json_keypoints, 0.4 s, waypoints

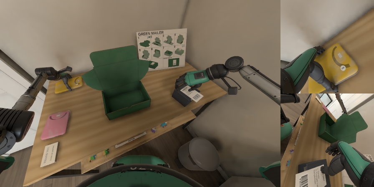R 475 -244 123, 25 6 -97, 1 100 6, 53, tips 15 13 124, 21 81 126, 4 81 126, -12 82 121, -27 84 110. L 627 543 7, 1 -2 -100, -90 -44 0, 96, tips 16 23 117, 20 -119 114, 4 -119 118, -12 -119 114, -28 -112 97. Base. Head 1 45. Camera 121 0 519, 63 1 -77, 1 -100 0
{"right": {"points": [444.7, -250.2, 239.3, 474.7, -280.0, 121.3, 475.6, -207.3, 125.7], "thumb": [14.6, 12.9, 124.3], "index": [21.2, 80.7, 125.8], "middle": [4.0, 80.9, 125.6], "ring": [-12.4, 81.8, 121.2], "little": [-27.1, 83.7, 109.5]}, "left": {"points": [625.6, 545.8, 127.4, 574.6, 517.4, 7.6, 678.7, 568.6, 7.3], "thumb": [15.7, 22.9, 116.5], "index": [20.5, -119.3, 114.2], "middle": [4.1, -118.6, 118.3], "ring": [-12.5, -118.9, 113.7], "little": [-27.8, -112.1, 96.7]}, "base": [0.0, 0.0, 0.000], "head": [0.012, 0.789]}

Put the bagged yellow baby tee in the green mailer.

{"right": {"points": [446.0, -249.2, 239.2, 476.0, -279.1, 121.1, 476.9, -206.2, 125.5], "thumb": [14.7, 12.7, 124.3], "index": [21.2, 80.9, 125.9], "middle": [4.0, 81.0, 125.6], "ring": [-12.4, 82.0, 121.2], "little": [-27.0, 83.7, 109.5]}, "left": {"points": [625.6, 545.9, 132.2, 573.9, 517.4, 12.7, 678.0, 568.6, 11.8], "thumb": [15.4, 6.6, 122.3], "index": [20.5, -113.4, 117.0], "middle": [4.4, -108.2, 121.6], "ring": [-12.3, -116.6, 114.6], "little": [-27.8, -111.9, 97.2]}, "base": [0.0, 0.1, 0.000], "head": [0.009, 0.788]}
